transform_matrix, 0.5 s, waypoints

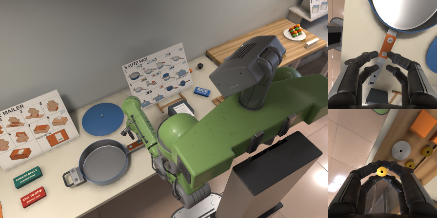R 371 -529 878, 0 0 -100, 84 54 0, 0, tips 19 -7 146, 18 5 145, -18 4 146, -18 -7 146. L 457 221 940, 0 1 -100, 94 35 0, 18, tips 18 17 147, 18 -17 147, -18 -17 146, -18 17 147. Base. Camera -266 414 2041, 57 -28 -77, -48 -88 -3
right matrix: -0.537 0.844 -0.005 0.371 0.844 0.537 0.004 -0.529 0.006 -0.002 -1.000 0.878; gripper: 0.000; thumb: 0.019 -0.007 0.146; index: 0.018 0.005 0.145; middle: -0.018 0.004 0.146; ring: -0.018 -0.007 0.146
left matrix: -0.353 0.936 -0.002 0.457 0.935 0.353 0.009 0.221 0.009 0.002 -1.000 0.940; gripper: 0.018; thumb: 0.018 0.017 0.147; index: 0.018 -0.017 0.147; middle: -0.018 -0.017 0.146; ring: -0.018 0.017 0.147
base: 0.000 0.000 0.000

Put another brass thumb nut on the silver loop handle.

right matrix: -0.537 0.844 -0.004 0.371 0.844 0.537 0.004 -0.529 0.005 -0.002 -1.000 0.878; thumb: 0.019 0.003 0.141; index: 0.018 -0.010 0.138; middle: -0.018 -0.011 0.138; ring: -0.018 0.008 0.138
left matrix: 0.553 0.833 -0.002 0.463 0.833 -0.553 0.003 0.088 0.002 -0.003 -1.000 0.938; middle: -0.018 -0.017 0.147
